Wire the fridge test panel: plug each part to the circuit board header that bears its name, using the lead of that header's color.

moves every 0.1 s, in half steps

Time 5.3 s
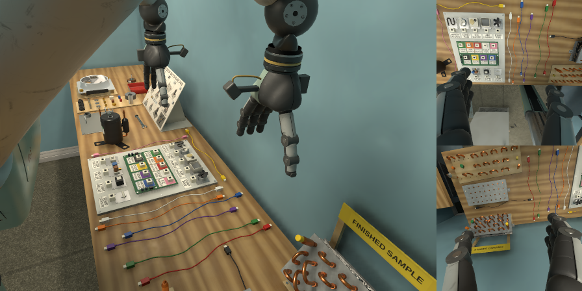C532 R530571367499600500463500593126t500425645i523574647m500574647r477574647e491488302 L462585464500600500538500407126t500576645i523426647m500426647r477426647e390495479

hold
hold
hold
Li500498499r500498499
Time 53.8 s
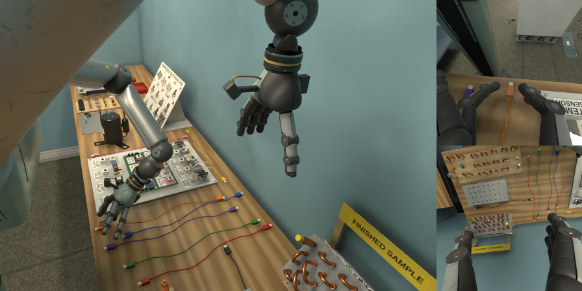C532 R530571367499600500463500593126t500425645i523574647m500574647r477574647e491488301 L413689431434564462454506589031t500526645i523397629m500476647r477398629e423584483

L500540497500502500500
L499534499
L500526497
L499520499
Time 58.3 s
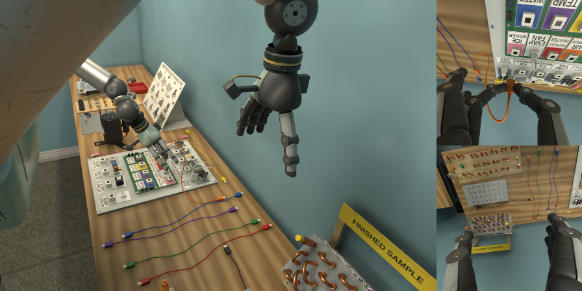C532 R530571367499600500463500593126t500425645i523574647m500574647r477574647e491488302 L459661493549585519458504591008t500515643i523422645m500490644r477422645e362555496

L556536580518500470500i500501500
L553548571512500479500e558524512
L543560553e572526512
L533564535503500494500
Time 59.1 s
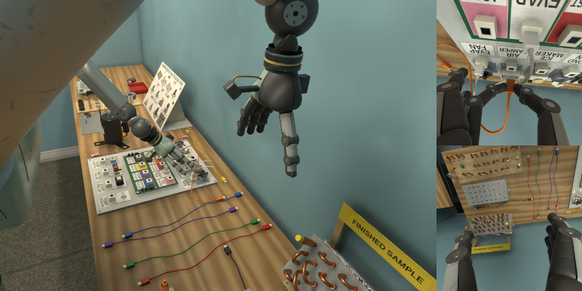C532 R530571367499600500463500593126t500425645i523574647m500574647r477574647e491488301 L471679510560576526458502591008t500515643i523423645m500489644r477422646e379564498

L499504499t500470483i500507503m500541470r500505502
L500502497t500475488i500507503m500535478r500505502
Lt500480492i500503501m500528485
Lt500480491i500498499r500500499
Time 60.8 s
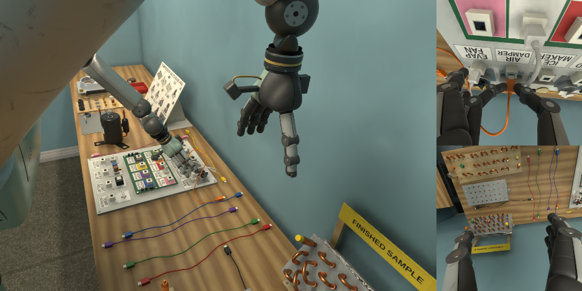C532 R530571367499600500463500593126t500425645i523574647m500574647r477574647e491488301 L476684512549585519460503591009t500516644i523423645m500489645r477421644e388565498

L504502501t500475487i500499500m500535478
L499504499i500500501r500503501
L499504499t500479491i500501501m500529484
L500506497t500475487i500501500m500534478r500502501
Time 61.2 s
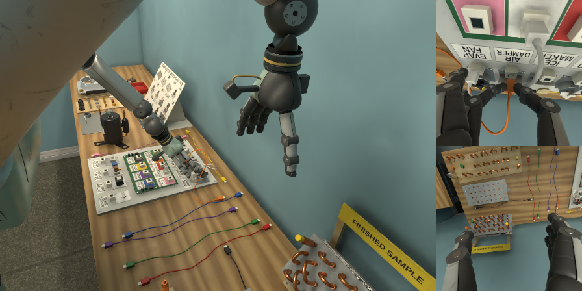C532 R530571367499600500463500593126t500425645i523574647m500574647r477574647e491488301 L476685512549585519459503591009t500516644i523423646m500489645r477422645e390566498

L499506496t500471484m500540472
L497508497503500497500t500467480m500544465r500501500
L494510497503500494500t500464476i500499500m500548459
L493514499503500489500t500461472m500551452
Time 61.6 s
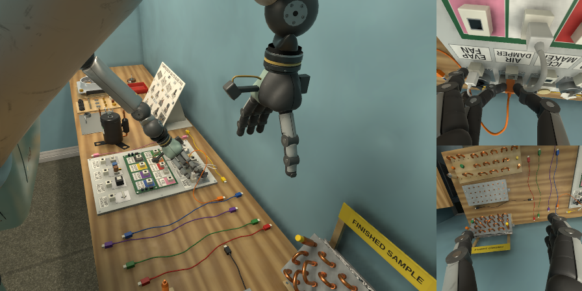C532 R530571367499600500463500593126t500425645i523574647m500574647r477574647e491488301 L476686512552583520460504591008t500515643i523423645m500489645r477422644e389567497

L491518497500500486500t500460471m500552449
L491520497500500489500r500501501
L493524499498500493500
L496524499
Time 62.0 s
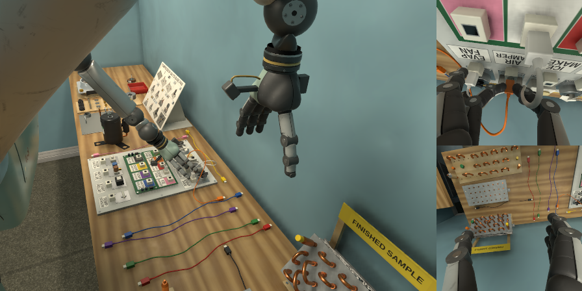C532 R529570367499600500463500593126t500425645i523574647m500574647r477574647e491488302 L476687512560578520460508591008t500514642i523423645m500488645r477421644e387569497

L497522497
L497522497
hold
hold
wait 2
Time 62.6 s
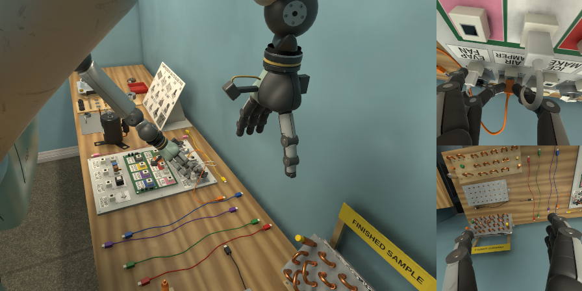C532 R530571367499600500463500593126t500425645i523574647m500574647r477574647e491488302 L476688513560578520460508591008t500513642i523423645m500488645r477421644e388570497

L496516496
L499512496500502506500
L503506497499502518500
L506500497496502527500
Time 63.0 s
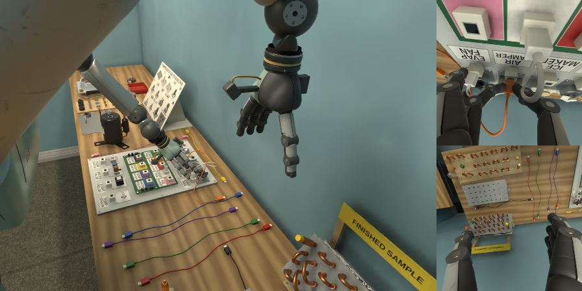C532 R530571367499600500463500593126t500425645i523574647m500574647r477574647e491488302 L476687512554582519460506591008t500514642i523423645m500488645r477421644e388569497

L506500497497500520500
L501504496
L497510497499500496500
L494518497497500489500
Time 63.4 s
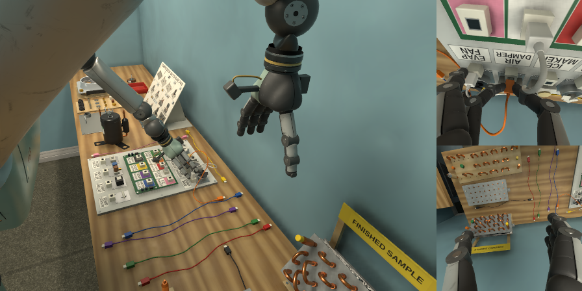C532 R530571367499600500463500593126t500425645i523574647m500574647r477574647e491488302 L477687513552584517460506591008t500513642i523423645m500488645r477421644e390568497

L494524497
L497530497e521514495
L497530497499500501500
hold
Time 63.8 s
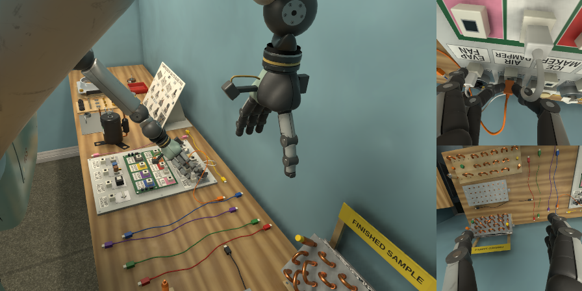C532 R529570366499600500463500593126t500425645i523574647m500574647r477574647e491488302 L476688513555582517460508591007t500512641i523423645m500487645r477421644e390569497

Lt500463474
hold
hold
L497520494
L496514493501500501500
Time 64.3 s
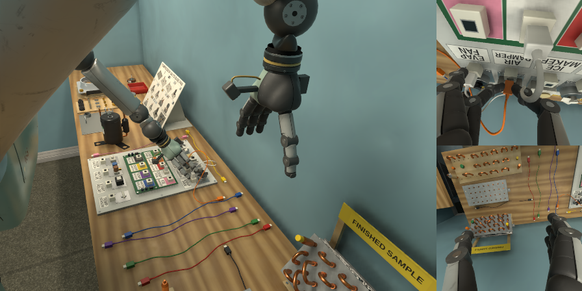C532 R529571367499600500463500593126t500425645i523574647m500574647r477574647e491488302 L476688513555582517460508591007t500512641i523423645m500487645r477421644e390569497

L493510490508500491500
L490506490514500483500
L490506490511500486500
hold
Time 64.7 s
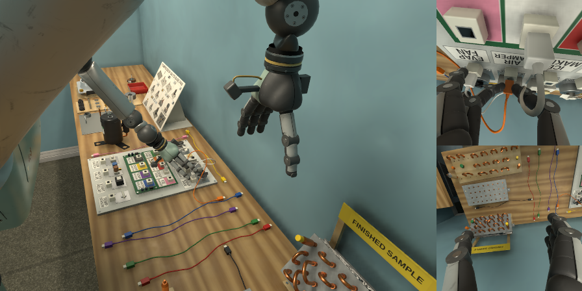C532 R530571367499600500463500593126t500425645i523574647m500574647r477574647e491488302 L476688513561576522460505592008t500512641i523423645m500487645r477422645e387570497

L493512493500500497500
L494520494497500494500
L494526494
L494530494
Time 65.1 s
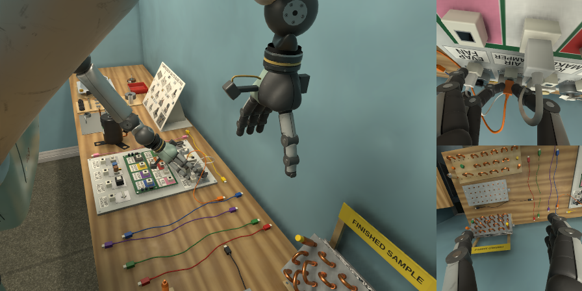C532 R529570367499600500463500593126t500425645i523574647m500574647r477574647e491488302 L475688512565573523460507591007t500512641i523423645m500487645r477422645e387572496

L496530496
L496530496
hold
hold
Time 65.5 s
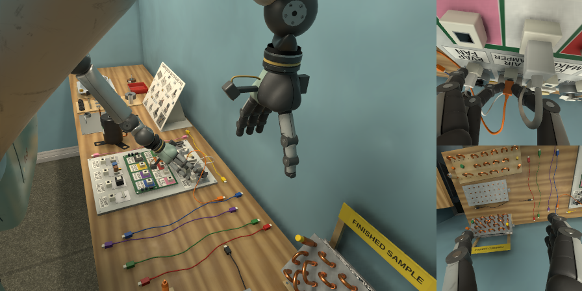C532 R529570367499600500463500593126t500425645i523574647m500574647r477574647e491488302 L475688512565572523460507591007t500512641i523423645m500487645r477422645e387572496

hold
hold
L496512493501500504500
L494498492
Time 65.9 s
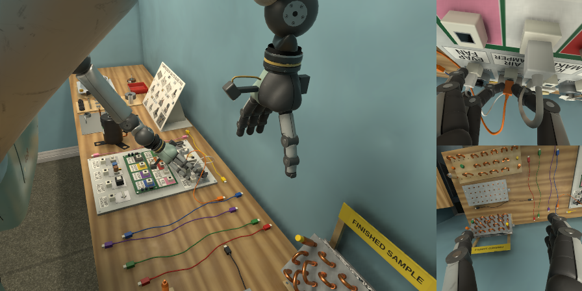C532 R530571367499600500463500593126t500425645i523574647m500574647r477574647e491488302 L475688512565573523460507591007t500512641i523423645m500487645r477422645e387572496

L496496493501502504500
hold
hold
hold
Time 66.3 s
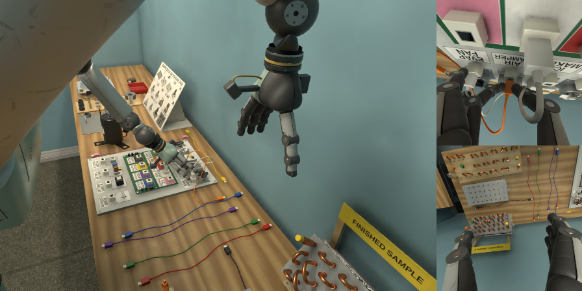C532 R530571367499600500463500593126t500425645i523574647m500574647r477574647e491488301 L475688512564574523460506591008t500513641i523423645m500487645r477422645e386571497

hold
hold
L496506496497500500500
L497514497494500500500
L496520496
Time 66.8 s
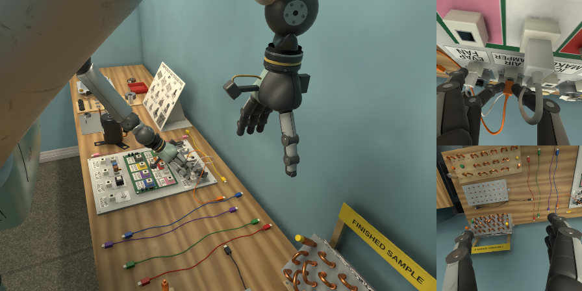C532 R530570367499600500463500593126t500425645i523574647m500574647r477574647e491488301 L475688512564573522460508591008t500512641i523423645m500487645r477422645e386571496

L496526496
L496530496497502503500
L496534496
L496534496
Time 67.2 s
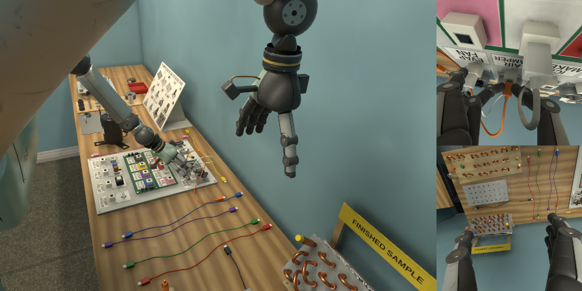C532 R529570367499600500463500593126t500425645i523574647m500574647r477574647e491488302 L475690512564574521460509591007t500512641i523423645m500486645r477421645e387573496

hold
hold
hold
hold
hold
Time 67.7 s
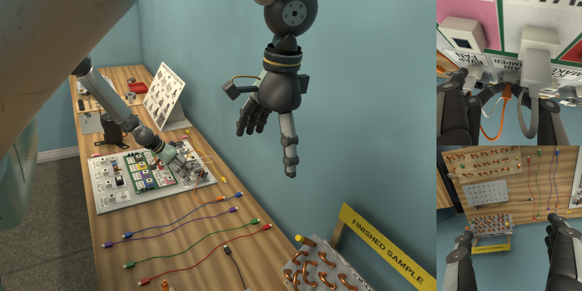C532 R529571367499600500463500593126t500425645i523574647m500574647r477574647e491488302 L475690512565573521460510591007t500512641i523423645m500486645r477421644e387573496

L500514497
L500508497
L501502499504500504500e513496501
L501498499
